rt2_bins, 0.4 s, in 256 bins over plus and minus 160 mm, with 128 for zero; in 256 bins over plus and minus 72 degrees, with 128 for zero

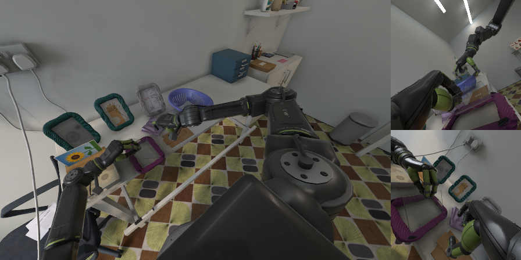R 509 -193 100, 26 12 -96, 87 41 29, 34, tips 15 13 110, 15 80 111, 6 44 75, -10 40 66, -21 39 60. L 523 -60 80, 9 -83 -55, -11 54 -83, 0, tips 15 -40 124, 24 -51 126, 6 -53 125, -11 -43 56, -22 -42 51. Base. Camera 85 -52 577, 53 -43 -73, -63 -78 0

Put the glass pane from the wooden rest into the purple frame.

0 128 128 128 128 128 128 165 128 128 128 128 128 128 128 128 128 128 128 128 128 128 128 130 133 112 144 131 128 255 128 128 128 128 128 128 128 128 128 128 128 128 128 128 128 128 128 128
